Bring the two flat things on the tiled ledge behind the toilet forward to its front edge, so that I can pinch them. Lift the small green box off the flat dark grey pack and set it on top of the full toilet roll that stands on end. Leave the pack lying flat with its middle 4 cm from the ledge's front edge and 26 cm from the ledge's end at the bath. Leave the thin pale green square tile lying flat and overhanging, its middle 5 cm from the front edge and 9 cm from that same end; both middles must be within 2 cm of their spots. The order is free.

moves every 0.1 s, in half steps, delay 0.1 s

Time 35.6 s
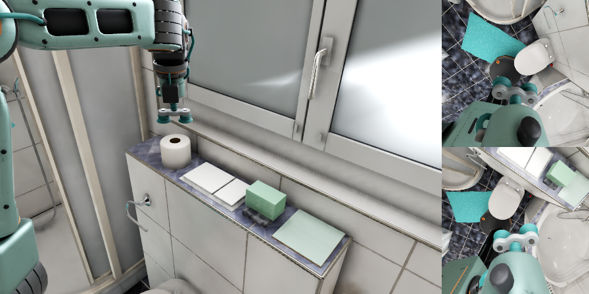C531 R475577404500600500600500505040e426517345 L371584408499600500600501504040e320523348

hold
R506504500
R516510502500502500500 L500500500
R534522503500508500500
R554536506500514500500
R571548509500520500500
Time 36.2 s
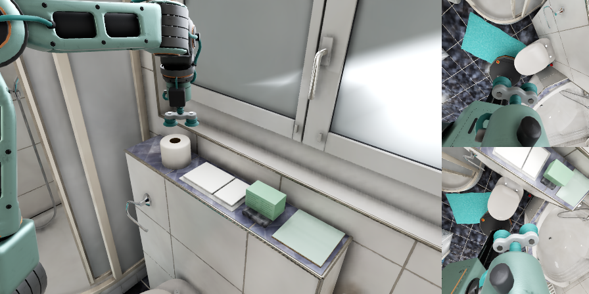C531 R480580405500600500600500501040e428518347 L371584408499600500600501504040e320523348

R586558511500528500500
R595562511501534499500
R595562511500536497500
R592562511500536497500
R589560511500538500500
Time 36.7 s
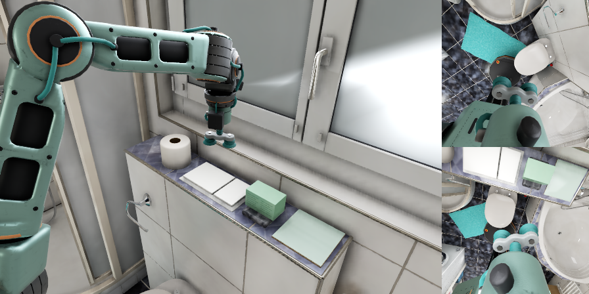C531 R503595408500600500597500474040e443525356 L371584408499600500600501504040e320523348

R589560511501538499500
R592562511501538499500
R595562511500536497500
R595564511500534497500
R589568514501530499500
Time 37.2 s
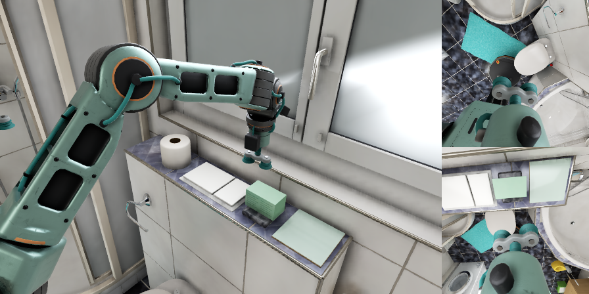C531 R527611411500600499583500444040e465538362 L371584408499600500600501504040e320523348

R580572516501524499500
R565574518501516499500
R548574517
R530560516
R515540513
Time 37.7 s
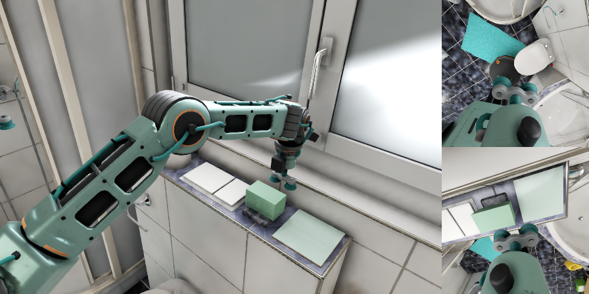C531 R544630415499600499573500432040e482558365 L372584408499600500600501504040e320523348

R506520509
hold
hold
hold
hold
hold
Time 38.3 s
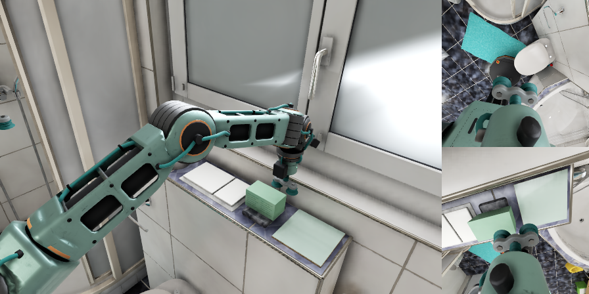C531 R545633416500600500573500432040e485563366 L371584408499600500600501504040e320523348

hold
hold
R499498501
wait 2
R499502499
R499510499
R499520501500500500460
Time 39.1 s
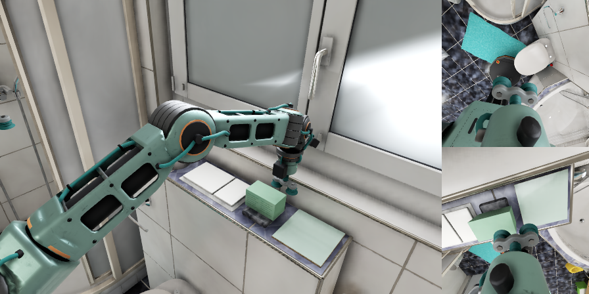C531 R545634417500600500574500432040e485563366 L371584408499600500600501504040e320523348

R499536504
R499548504
R499546501
R500534500
R499522501
